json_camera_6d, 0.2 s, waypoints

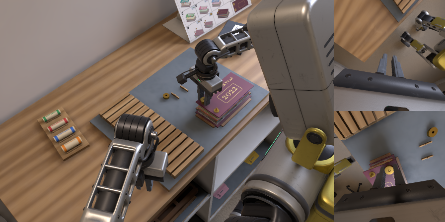R 127 -41 1142, 4 63 77, -58 -61 53, 22. L -52 172 779, 4 64 77, 98 14 -17, 14. Base. Camera 956, -5 -64 -77
{"right": {"position": [0.127, -0.041, 1.142], "rotation": [-0.811, 0.472, -0.348, -0.585, -0.613, 0.532], "gripper": 0.022}, "left": {"position": [-0.052, 0.172, 0.779], "rotation": [0.218, -0.756, 0.617, 0.975, 0.143, -0.170], "gripper": 0.014}, "base": [0.000, 0.000, 0.000]}

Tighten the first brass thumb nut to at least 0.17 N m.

{"right": {"position": [0.127, -0.041, 1.142], "rotation": [-0.809, 0.474, -0.347, -0.586, -0.611, 0.532], "gripper": 0.034}, "left": {"position": [-0.052, 0.172, 0.779], "rotation": [0.218, -0.756, 0.617, 0.975, 0.143, -0.170], "gripper": 0.014}, "base": [0.000, 0.000, 0.000]}
